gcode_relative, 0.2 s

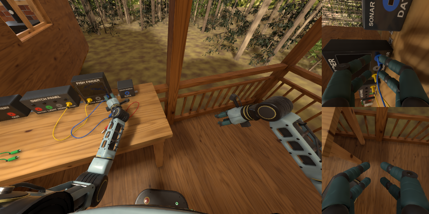R 479 -279 119, 44 24 -86, 47 -88 0, 20, tips 19 -18 131, 19 18 131, -19 18 131, -19 -18 131. L 618 379 74, 74 63 -22, -15 -17 -98, 13, tips 19 14 131, 19 -15 131, -19 -16 131, -19 15 130. Base. Camera 132 5 566, 67 5 -74, 8 -100 0

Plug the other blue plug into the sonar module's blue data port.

T1 G91 G1 X0.0 Y0.0 Z0.0 A0.0 B0.0 C0.0 S20.0
T2 G91 G1 X-9.3 Y-4.7 Z7.2 A-7.9 B1.3 C-1.5 S13.1
